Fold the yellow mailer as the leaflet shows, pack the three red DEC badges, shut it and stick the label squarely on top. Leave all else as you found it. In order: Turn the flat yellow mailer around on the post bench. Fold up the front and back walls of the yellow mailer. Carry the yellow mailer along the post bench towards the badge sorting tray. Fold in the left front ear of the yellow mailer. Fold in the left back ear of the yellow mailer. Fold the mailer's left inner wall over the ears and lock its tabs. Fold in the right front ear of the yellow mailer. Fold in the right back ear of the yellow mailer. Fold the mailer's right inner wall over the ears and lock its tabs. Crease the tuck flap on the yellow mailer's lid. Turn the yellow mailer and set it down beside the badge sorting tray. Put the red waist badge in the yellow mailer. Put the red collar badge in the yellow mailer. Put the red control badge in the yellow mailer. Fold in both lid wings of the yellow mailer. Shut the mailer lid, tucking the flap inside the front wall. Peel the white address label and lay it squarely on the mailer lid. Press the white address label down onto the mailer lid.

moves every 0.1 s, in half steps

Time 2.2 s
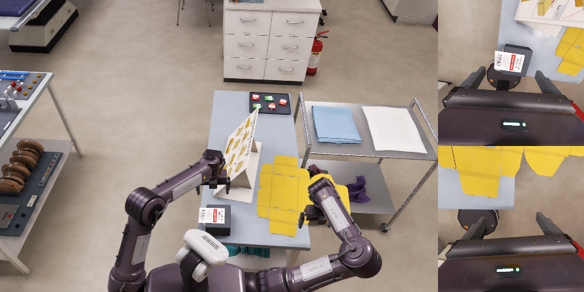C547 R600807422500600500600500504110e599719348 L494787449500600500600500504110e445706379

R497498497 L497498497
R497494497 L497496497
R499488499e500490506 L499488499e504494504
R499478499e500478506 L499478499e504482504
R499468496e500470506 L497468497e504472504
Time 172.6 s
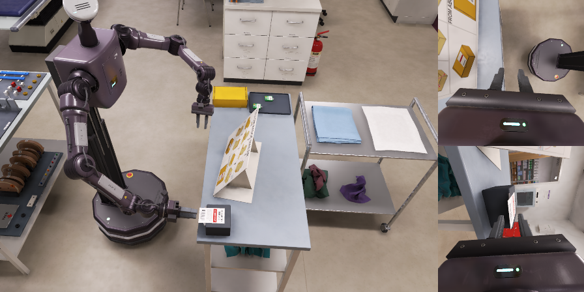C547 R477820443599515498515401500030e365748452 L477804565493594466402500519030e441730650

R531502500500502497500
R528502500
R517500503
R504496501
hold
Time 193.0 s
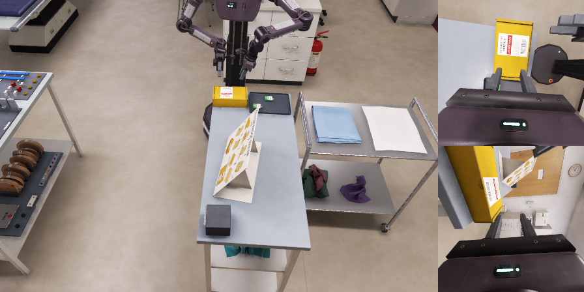C547 R501806695498514401499401486040e439771790 L533792666466594500502500600040e620719702

hold
hold
hold
hold
hold
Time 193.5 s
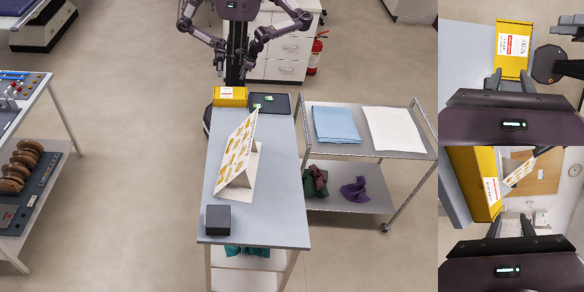C547 R501806695498514401499401486040e439771790 L533792666466594500502500600040e620719702

done
